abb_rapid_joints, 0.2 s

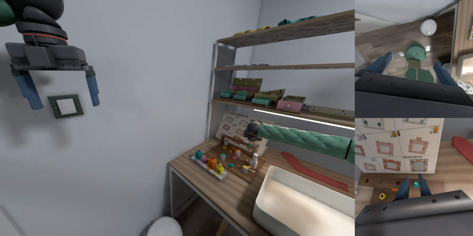R joints 95 84 -102 100 44 -69 79, 750 -792 158, 44 -55 -71, -78 -63 0, 24. L joints 130 48 -86 121 -49 104 -101, 498 152 562, 0 0 -100, 0 -100 0, 110. Torso joints 610. Base. Camera 149 -30 629, 90 -26 -35, -27 -96 0
T_ROB_R: MoveAbsJ [94.6,83.6,-102.3,99.8,44.5,-68.7,79.3], vmax, fine, tool0;
T_ROB_R: g_MoveTo 24.5;
T_ROB_L: MoveAbsJ [129.7,48.1,-85.7,120.6,-49.2,103.9,-101.2], vmax, fine, tool0;
T_ROB_L: g_MoveTo 110.0;
Set_torso [609.7];
Set_base [0.0,0.0,0.0];

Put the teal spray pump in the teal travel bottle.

T_ROB_R: MoveAbsJ [93.6,83.4,-102.4,99.5,43.7,-67.8,80.2], vmax, fine, tool0;
